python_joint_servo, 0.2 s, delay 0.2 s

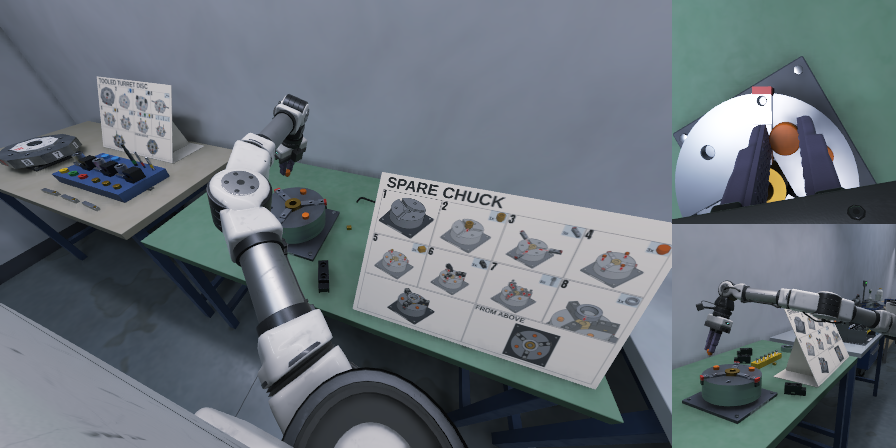R joints -57 105 99 49 92 83 116, 836 438 206, 12 35 -93, 95 -31 0, 22. Torso joints 669. Base. Camera 247 29 614, 67 25 -70, 35 -94 0
arm.servo_j([-0.993, 1.827, 1.728, 0.856, 1.607, 1.453, 2.023])
arm.gripper.move(0.022)
torso.move(0.669)
base.move(0.000, 0.000, 0.000)

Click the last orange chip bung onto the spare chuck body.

arm.servo_j([-1.230, 1.804, 1.694, 1.132, 1.603, 1.328, 2.215])
arm.gripper.move(0.000)
